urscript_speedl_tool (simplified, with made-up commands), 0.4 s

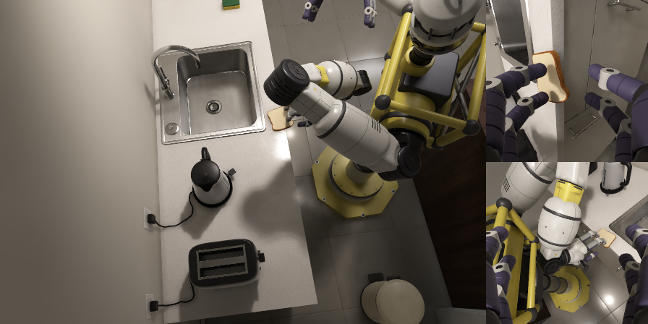R 293 1055 962, -19 60 -78, -86 29 43, 202, tips 29 -117 235, 29 116 235, -29 116 235, -29 -116 235. L 159 1519 803, -76 64 -9, 64 77 7, 72, tips 29 49 235, 29 -48 235, -29 -48 235, -29 48 235. Camera 1527, -6 93 35, 100 6 0

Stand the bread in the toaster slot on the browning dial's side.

right: speedl(in_tool([0.000, 0.000, 0.000, 0.00, 0.00, 0.00]), a=5)
right: rq_move(0)
right: set_thumb([0.000, 0.000, 0.000])
right: set_index([0.000, 0.000, 0.000])
right: set_middle([0.000, 0.000, 0.000])
right: set_ring([0.000, 0.000, 0.000])
left: speedl(in_tool([0.001, 0.004, 0.010, 0.00, 0.00, 0.00]), a=5)
left: rq_move(163)
left: set_thumb([0.000, 0.000, 0.000])
left: set_index([0.000, 0.000, 0.000])
left: set_middle([0.000, 0.000, 0.000])
left: set_ring([0.000, 0.000, 0.000])
